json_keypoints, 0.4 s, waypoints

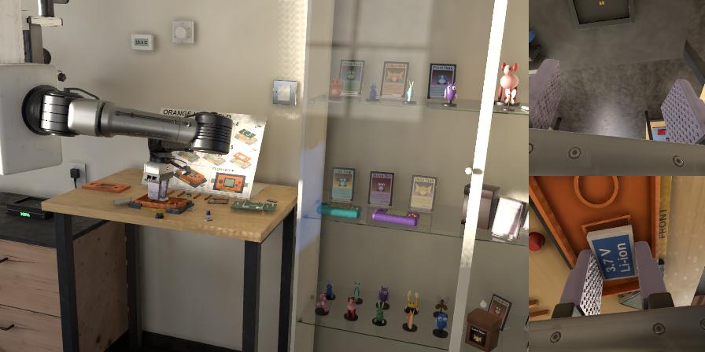R 369 -216 41, -12 4 -99, -95 -31 10, 33. L 412 443 262, 0 0 -100, 0 -100 0, 94. Base. Camera -774 -1432 527, 79 56 -25, 58 -81 3
{"right": {"points": [383.4, -220.5, 160.5, 394.2, -207.8, 38.8, 344.1, -224.2, 44.1]}, "left": {"points": [412.4, 443.0, 382.0, 412.5, 386.0, 262.0, 412.4, 500.0, 262.0]}, "base": [0.0, 0.0, 0.000]}

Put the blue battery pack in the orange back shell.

{"right": {"points": [383.4, -220.5, 154.3, 392.4, -208.4, 32.8, 346.0, -223.5, 37.8]}, "left": {"points": [412.4, 443.0, 382.1, 412.5, 386.0, 262.1, 412.4, 500.0, 262.1]}, "base": [-0.1, 0.1, 0.000]}
